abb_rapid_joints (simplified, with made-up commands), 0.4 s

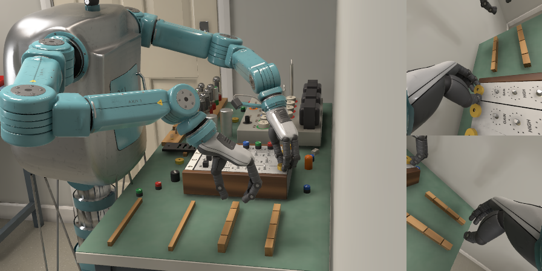R joints 87 75 -90 121 53 -60 56, 486 -330 133, -1 0 -100, 100 0 -1, 30, tips 15 24 124, 24 69 126, 6 69 125. L joints 81 10 -85 74 64 -51 17, 558 -63 85, 1 0 -100, -63 78 -1, 14, tips 11 -33 123, 24 -64 125, 6 -60 124. Torso joints 305. Base. Camera 675 -1302 643, -23 90 -36, 97 23 -6
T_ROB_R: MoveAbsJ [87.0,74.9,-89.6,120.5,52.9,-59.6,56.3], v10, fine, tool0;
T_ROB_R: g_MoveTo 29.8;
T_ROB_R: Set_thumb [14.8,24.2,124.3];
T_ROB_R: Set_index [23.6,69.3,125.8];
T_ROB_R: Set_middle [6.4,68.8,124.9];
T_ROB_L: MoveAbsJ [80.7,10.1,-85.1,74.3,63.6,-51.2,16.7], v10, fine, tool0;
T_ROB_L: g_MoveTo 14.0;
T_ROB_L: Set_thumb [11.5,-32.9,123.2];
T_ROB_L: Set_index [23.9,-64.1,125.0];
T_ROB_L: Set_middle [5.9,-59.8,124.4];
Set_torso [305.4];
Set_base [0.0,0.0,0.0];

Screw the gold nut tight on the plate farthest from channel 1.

T_ROB_R: MoveAbsJ [87.0,75.1,-89.5,120.8,52.8,-59.7,56.3], v10, fine, tool0;
T_ROB_R: Set_thumb [15.0,24.3,124.3];
T_ROB_R: Set_index [23.5,70.0,125.7];
T_ROB_R: Set_middle [6.6,68.7,124.7];
T_ROB_L: MoveAbsJ [80.7,10.1,-85.0,74.6,63.8,-51.3,16.5], v10, fine, tool0;
T_ROB_L: g_MoveTo 0.0;
T_ROB_L: Set_thumb [16.9,-59.7,113.3];
T_ROB_L: Set_index [21.4,-47.1,120.2];
T_ROB_L: Set_middle [5.2,-46.7,119.3];
Set_base [0.0,-0.1,0.0];
